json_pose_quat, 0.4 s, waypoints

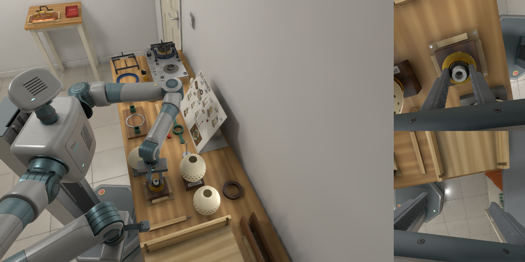R 409 -429 325, 0 0 -100, 0 -100 0, 128. L 431 -56 95, 0 1 -100, -98 -18 0, 40. Base. Camera 619 -641 1166, 0 65 -76, 100 2 2
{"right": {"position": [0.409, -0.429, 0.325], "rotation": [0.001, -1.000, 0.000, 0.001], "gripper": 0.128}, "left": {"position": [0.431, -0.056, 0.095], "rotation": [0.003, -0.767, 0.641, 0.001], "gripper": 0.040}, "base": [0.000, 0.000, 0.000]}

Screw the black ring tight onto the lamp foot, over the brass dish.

{"right": {"position": [0.409, -0.429, 0.324]}, "left": {"rotation": [0.002, -0.696, 0.718, 0.001], "gripper": 0.034}, "base": [0.000, -0.001, -0.001]}
